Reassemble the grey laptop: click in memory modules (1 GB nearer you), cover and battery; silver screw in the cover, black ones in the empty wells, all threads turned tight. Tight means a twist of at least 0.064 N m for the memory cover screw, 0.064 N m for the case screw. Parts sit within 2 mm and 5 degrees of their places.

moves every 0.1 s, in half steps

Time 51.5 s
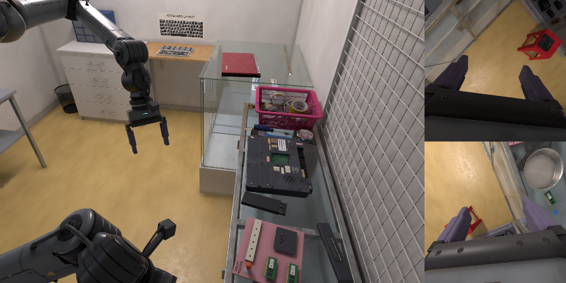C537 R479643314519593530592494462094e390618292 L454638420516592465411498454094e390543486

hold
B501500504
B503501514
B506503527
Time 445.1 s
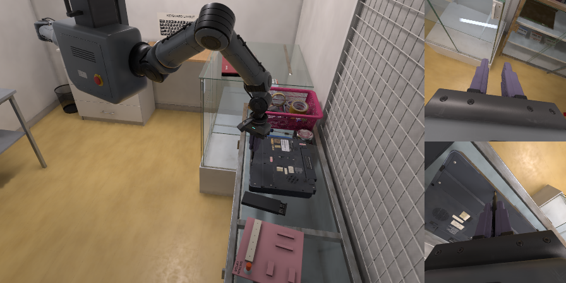C537 R547674466500600500419500558009e504549438 L407652649574567503505500400026e288600614

R500500500500394500500
R500500500500394500500
R498500500500394500500
R498500500500394500500
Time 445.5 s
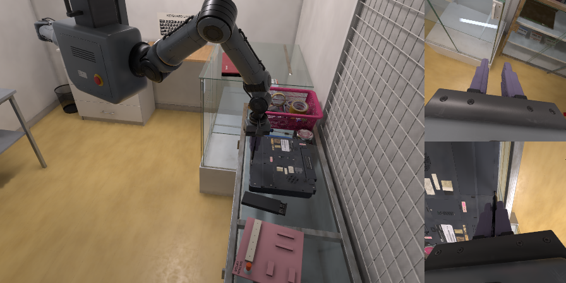C537 R547674466500600500402500481009e505545443 L407652649574567503505500400026e288600614

R500500500500392500500
R500498500500394500500e506480532
R500498498500394500500
R498500499500392500500
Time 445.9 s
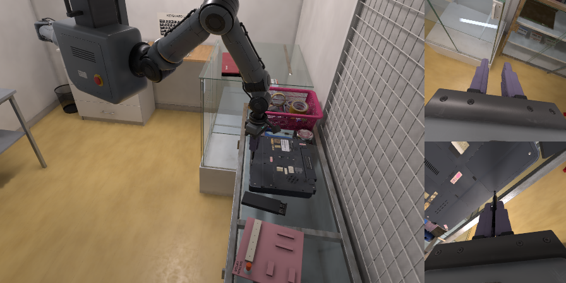C537 R547674466500600499439499421009e507541450 L407652649574567503505500400026e288601614

R500500500502394500500
R500500500502394500500
R500500498500394500500
R500500498500394500500e511488538
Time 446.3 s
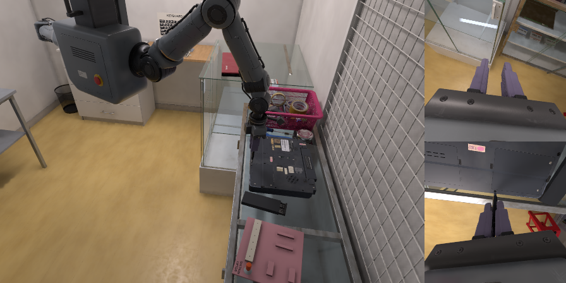C537 R547674466500600500527500404009e508539456 L407652649574567503505500400026e288601614

R502500500500392500500
R502500500500392500500
R500500500500394500500
R500500498500394500500
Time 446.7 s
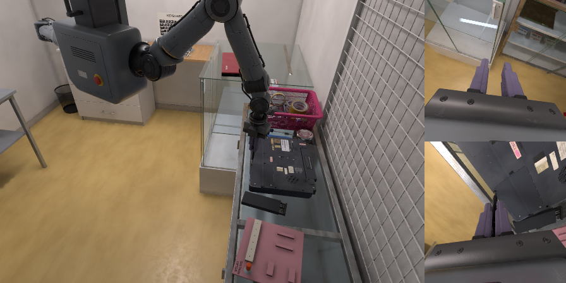C537 R547674465500600500584500445009e510537464 L407652649574567503505500400026e288600614

R500500500500394500500
R502500500500394500500e505498521
R502500500500392500500e502500510
R502498500500394500500
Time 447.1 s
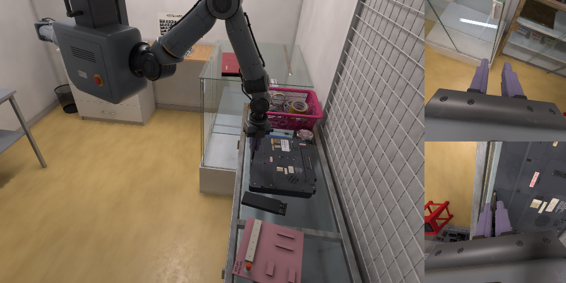C537 R547674465500600500594500534009e511536469 L407652649574567503505500400026e288601614

R500498500500394500500
R500502502500400500500
R500506500500440500500
R500506498500488500500
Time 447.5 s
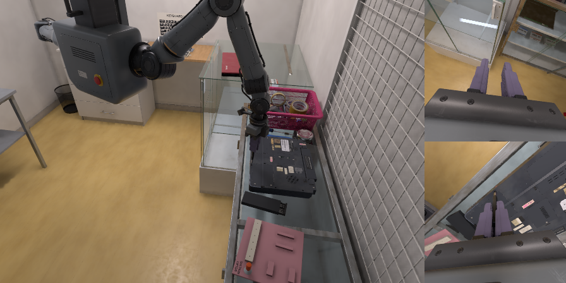C537 R547674466500600500561500579009e513536474 L407652649574567503505500400026e288601614

R498504500500542500500
R498504500500588500500
R498504499500608500500
R498504499500610500500e493506465
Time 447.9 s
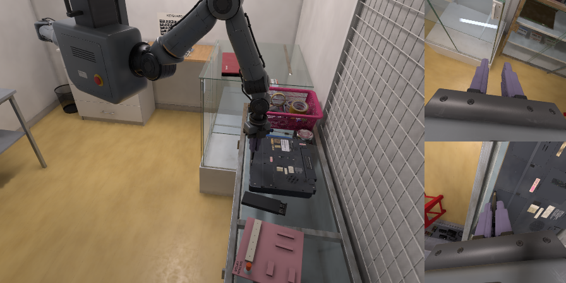C537 R547675465500600500596500527009e512536469 L407652649574567503504500400026e288601614

R498504500500610500500
R498504500500612500500
R498504500500612500500
R496504501500610500500
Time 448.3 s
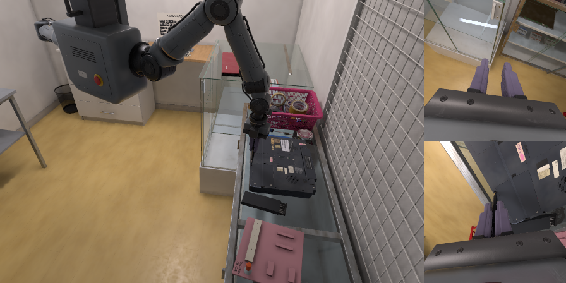C537 R547675466500600500590500456009e510538461 L407652649574567503504500400026e288601614

R496504501500610500500
R498504500500612500500e493510471
R498504500500612500500
R498504500500612500500
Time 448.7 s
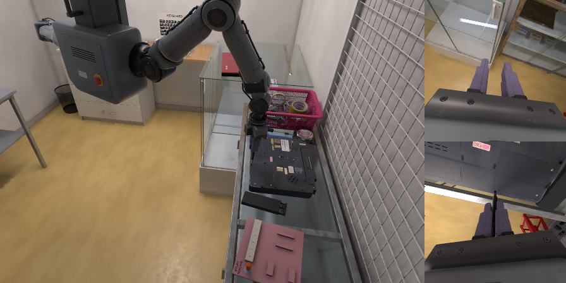C537 R547675466500600500517500401009e508540454 L407652649574567503505500400026e288601614

R498504500500612500500
R498504500500610500500
R498504500500610500500
R498504500500612500500
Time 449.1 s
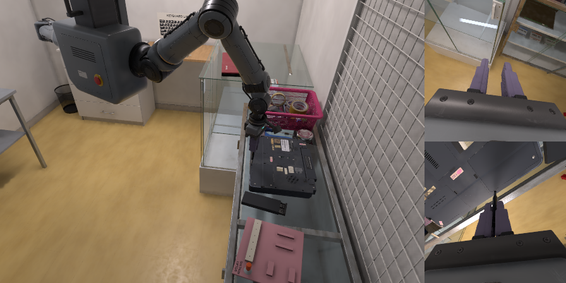C537 R547675466500600500438500421009e506543447 L407652649574567503504500400026e288601614

R500504500500612500500
R500504500500610502500
R500504500500610502500e499516480
R498504500500612500500
